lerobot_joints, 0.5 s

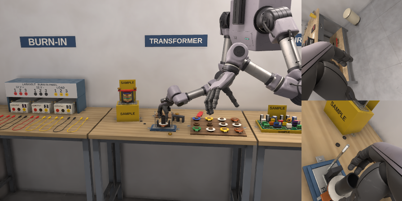R joints -1 1 75 -39 -67 88, 407 -373 67, 2 0 -100, 27 -96 1, 58, tips 14 9 125, 24 82 126, 5 82 125, -11 41 61, -27 39 55. L joints -10 35 139 14 -100 15, 360 395 351, -16 28 -95, -99 -2 16, 96, tips 15 12 123, 26 -105 124, 5 -106 125, -16 -106 122, -40 -102 103. Torso joints 718. Base. Camera 866 1434 686, -20 -95 -26, -98 21 -2
{"right_j1.pos": -1.5, "right_j2.pos": 0.5, "right_j3.pos": 75.4, "right_j4.pos": -38.7, "right_j5.pos": -66.8, "right_j6.pos": 88.1, "right_grip.pos": 60, "right_thumb_x.pos": 14.3, "right_thumb_y.pos": 9.1, "right_thumb_z.pos": 125.0, "right_index_x.pos": 23.7, "right_index_y.pos": 82.2, "right_index_z.pos": 125.6, "right_middle_x.pos": 5.0, "right_middle_y.pos": 81.8, "right_middle_z.pos": 125.2, "right_ring_x.pos": -11.5, "right_ring_y.pos": 40.9, "right_ring_z.pos": 61.0, "right_little_x.pos": -27.4, "right_little_y.pos": 38.7, "right_little_z.pos": 55.0, "left_j1.pos": -9.8, "left_j2.pos": 34.7, "left_j3.pos": 139.0, "left_j4.pos": 14.1, "left_j5.pos": -100.3, "left_j6.pos": 14.8, "left_grip.pos": 100, "left_thumb_x.pos": 15.0, "left_thumb_y.pos": 12.0, "left_thumb_z.pos": 123.1, "left_index_x.pos": 25.9, "left_index_y.pos": -105.4, "left_index_z.pos": 124.4, "left_middle_x.pos": 5.0, "left_middle_y.pos": -106.2, "left_middle_z.pos": 125.3, "left_ring_x.pos": -16.1, "left_ring_y.pos": -106.3, "left_ring_z.pos": 121.7, "left_little_x.pos": -39.7, "left_little_y.pos": -102.0, "left_little_z.pos": 103.2, "t1.pos": 718.4, "forward.pos": 0.0, "left.pos": 0.0, "turn_left.pos": 0.0}

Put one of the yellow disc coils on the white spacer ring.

{"right_j1.pos": -11.1, "right_j2.pos": 2.0, "right_j3.pos": 99.3, "right_j4.pos": -34.6, "right_j5.pos": -78.5, "right_j6.pos": 79.2, "right_grip.pos": 76, "right_thumb_x.pos": 14.8, "right_thumb_y.pos": 1.9, "right_thumb_z.pos": 125.0, "right_index_x.pos": 24.7, "right_index_y.pos": 90.8, "right_index_z.pos": 125.6, "right_middle_x.pos": 5.0, "right_middle_y.pos": 90.6, "right_middle_z.pos": 125.3, "right_ring_x.pos": -11.4, "right_ring_y.pos": 39.9, "right_ring_z.pos": 66.0, "right_little_x.pos": -27.2, "right_little_y.pos": 37.6, "right_little_z.pos": 58.6, "left_j1.pos": -10.0, "left_j2.pos": 34.8, "left_j3.pos": 139.1, "left_j4.pos": 14.1, "left_j5.pos": -100.3, "left_j6.pos": 14.9, "left_grip.pos": 100, "left_thumb_x.pos": 15.0, "left_thumb_y.pos": 12.0, "left_thumb_z.pos": 123.1, "left_index_x.pos": 25.9, "left_index_y.pos": -105.4, "left_index_z.pos": 124.4, "left_middle_x.pos": 5.0, "left_middle_y.pos": -106.2, "left_middle_z.pos": 125.3, "left_ring_x.pos": -16.1, "left_ring_y.pos": -106.3, "left_ring_z.pos": 121.7, "left_little_x.pos": -39.7, "left_little_y.pos": -102.0, "left_little_z.pos": 103.2, "t1.pos": 718.4, "forward.pos": 0.1, "left.pos": 0.1, "turn_left.pos": 0.0}
